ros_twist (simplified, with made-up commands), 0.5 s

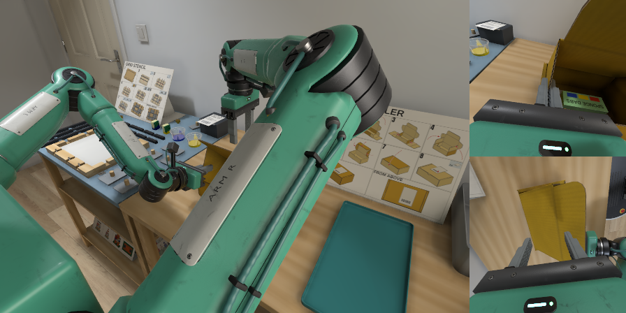R 641 -12 239, 0 -1 -100, -100 2 0, 64. L 614 103 96, 96 -1 -28, 0 -100 2, 2. Base. Camera 118 -372 562, 68 50 -53, 58 -81 -2

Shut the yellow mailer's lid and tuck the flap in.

right_twist: {linear: {x: -0.062, y: 0.020, z: -0.080}, angular: {x: 0.01, y: -0.11, z: -0.01}}
right_gripper: {position: 0.064}
left_twist: {linear: {x: 0.000, y: 0.001, z: 0.000}, angular: {x: 0.00, y: 0.00, z: 0.00}}
left_gripper: {position: 0.000}
cmd_vel: {linear: {x: 0.000, y: 0.000}, angular: {z: 0.000}}
